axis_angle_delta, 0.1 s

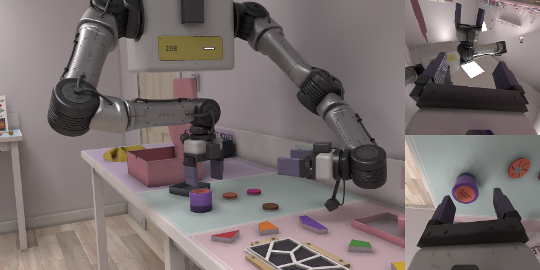R 273 -57 904, 0 0 -100, -28 96 0, 78. L 470 72 964, -79 -61 0, 61 -79 0, 94. Base. Camera 1272 -516 1165, -90 41 -13, 42 91 -3

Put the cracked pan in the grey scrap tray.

right position: -0.6 1.3 -0.1; rotation: -0.01 0.00 1.00 9.2
left position: 0.0 0.0 0.0
base: 0.0 0.0 0.0
